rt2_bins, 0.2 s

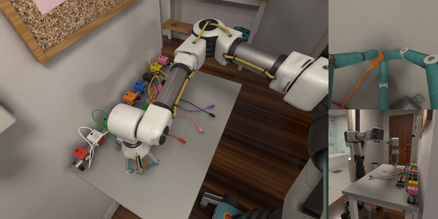R 489 34 27, 0 1 -100, 97 24 0, 8, tips 0 -15 199, 8 3 198, -6 4 198. Base. Camera 277 201 681, 32 -53 -79, -88 -47 -4

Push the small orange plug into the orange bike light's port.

0 120 123 128 128 128 156 244 128 128 128 127 128 128 129 127 128 128 128 128
